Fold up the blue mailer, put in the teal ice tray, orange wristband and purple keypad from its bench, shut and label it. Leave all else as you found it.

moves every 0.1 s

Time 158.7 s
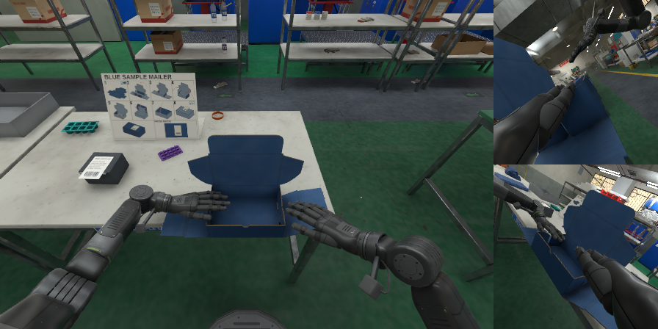C546 R542633306467594510444472578029t555604575i527643597m504653602r483645597l460623585e598621216 L467660338561579493421561494028t554396574i527356597m504350606r483356597l461379587e410618272 E500546

Lt504506507
Ll498503503
R491499510500501499500e491508511 Lt504506506
R477495525501502497500e480518533 Lt502505506
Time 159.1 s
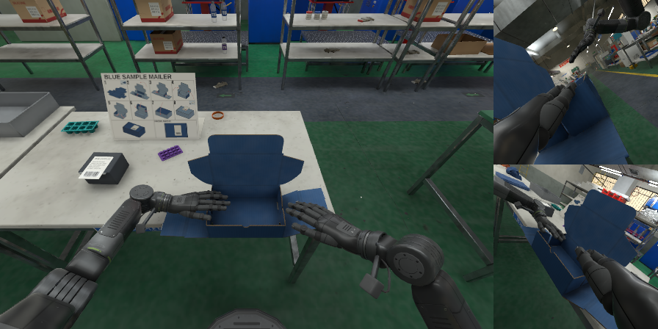C546 R541634307468594510444473578029t555604575i527643597m504653602r483645597l460623585e597622218 L467660338561579493421561494028t555396574i527356597m504350606r483356597l461378586e410618271 E500546

R467492538502503495500e472523551 Ll498503503
R464491542502504494500e469519556 Lt504506506l498502503
R466492542502504495500e468514552
R470493541503503496500e469508546 Lt505506506l498503504
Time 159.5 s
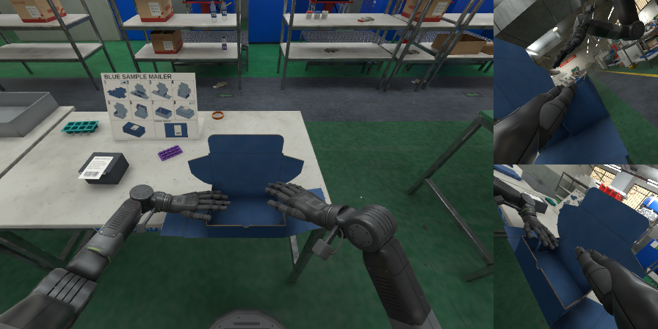C546 R528630323476596513446475580029t555604575i527643597m504653602r483645597l460623585e585630240 L468660338561579493421561494028t555397574i527356597m504350606r483356597l460375583e410618271 E500546

R476497540503503497500 Lt506506506l498506506
R481500538504503498500 Lt505506506
R487502535504503499500 Lt502505506l498507507
R489503535503503500500 Lt501504506l498505504
